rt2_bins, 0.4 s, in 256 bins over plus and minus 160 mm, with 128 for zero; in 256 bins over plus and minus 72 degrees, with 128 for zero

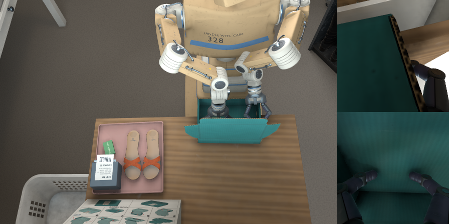R 452 -63 750, 26 0 -96, 2 100 0, 58, tips 0 -37 136, 0 38 137. L 435 123 748, 71 13 -69, 3 98 21, 6, tips 0 13 127, 0 -10 126. Base. Camera 1022 -125 2155, -42 -11 -90, -2 99 -11

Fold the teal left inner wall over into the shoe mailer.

0 128 128 128 128 128 128 144 128 128 128 128 128 128 128 128 126 128 127 128 255 128 128 128 128 127 129 128 128 128
